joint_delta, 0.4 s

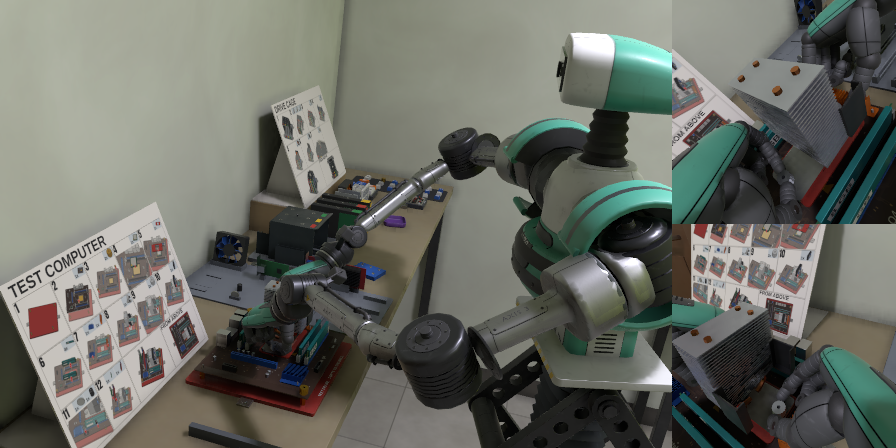R joints 72 69 -103 101 102 -7 23, 491 -197 878, 1 64 -77, 100 3 3, 6, tips 15 32 125, 16 63 125, 7 43 75, -10 40 66, -22 40 59. L joints 62 16 -79 77 56 -45 21, 519 -95 863, -8 -12 -99, -74 67 -3, 3, tips 20 -35 107, 18 -60 108, 6 -45 63, -10 -43 56, -22 -42 51. Torso joints 319. Base. Camera 434 1057 1565, -1 -94 -35, -99 -3 10

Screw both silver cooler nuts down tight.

R500501499501499501501494t502519494i503483494m500500497r500500498l501500498 L500500500502501499499497t500478484i505523483m500500500r500500499l501501500 B500500500
